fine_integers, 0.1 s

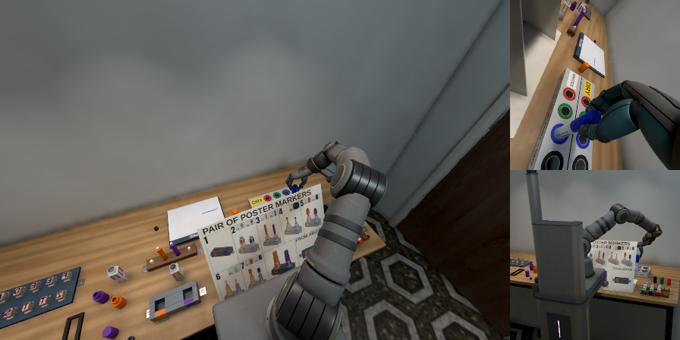R 455 -234 136, 1 4 -100, 42 91 4, 17, tips 13 24 105, 20 55 105, 5 54 106. Base. Camera 16 127 763, 67 -27 -69, -38 -93 0
45510,-23443,13573,-6718,-30681,-593,1719,1348,2441,10526,2027,5470,10547,519,5370,10564,0,0,0

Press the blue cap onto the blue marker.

45511,-23440,13574,-6717,-30681,-593,2276,1299,2036,10526,2027,5920,10547,519,5821,10565,0,-7,0
